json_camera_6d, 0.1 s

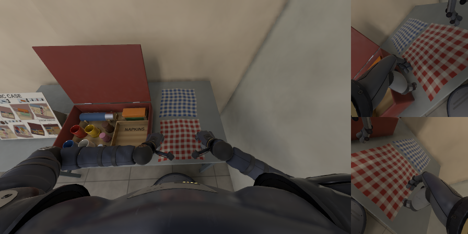R 139 149 663, 0 53 85, -26 -82 51, 32, tips 16 23 124, 23 70 125, 6 71 124, -10 40 65, -21 40 59. L -89 158 657, 0 53 85, -18 84 -52, 38, tips 15 -20 125, 24 -73 125, 6 -73 125, -10 -41 66, -21 -40 60. Base. Head -3 58. Camera 727, 0 -53 -85
{"right": {"position": [0.139, 0.149, 0.663], "rotation": [-0.965, 0.223, -0.138, -0.262, -0.819, 0.510], "gripper": 0.032, "thumb": [0.016, 0.023, 0.124], "index": [0.023, 0.070, 0.125], "middle": [0.006, 0.071, 0.124], "ring": [-0.010, 0.040, 0.065], "little": [-0.021, 0.040, 0.059]}, "left": {"position": [-0.089, 0.158, 0.657], "rotation": [0.983, 0.156, -0.093, -0.182, 0.836, -0.518], "gripper": 0.038, "thumb": [0.015, -0.020, 0.125], "index": [0.024, -0.073, 0.125], "middle": [0.006, -0.073, 0.125], "ring": [-0.010, -0.041, 0.066], "little": [-0.021, -0.040, 0.060]}, "base": [0.000, 0.000, 0.000], "head": [-0.053, 1.013]}

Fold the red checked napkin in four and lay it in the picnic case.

{"right": {"position": [0.143, 0.173, 0.671], "rotation": [-0.967, 0.215, -0.134, -0.254, -0.821, 0.511], "gripper": 0.038, "thumb": [0.015, 0.021, 0.124], "index": [0.024, 0.073, 0.125], "middle": [0.006, 0.073, 0.125], "ring": [-0.010, 0.040, 0.066], "little": [-0.021, 0.039, 0.060]}, "left": {"position": [-0.083, 0.182, 0.664], "rotation": [0.983, 0.156, -0.093, -0.182, 0.835, -0.519], "gripper": 0.038, "thumb": [0.015, -0.020, 0.125], "index": [0.024, -0.073, 0.125], "middle": [0.006, -0.073, 0.125], "ring": [-0.010, -0.041, 0.066], "little": [-0.021, -0.039, 0.059]}, "base": [0.000, 0.000, 0.000], "head": [-0.053, 1.011]}
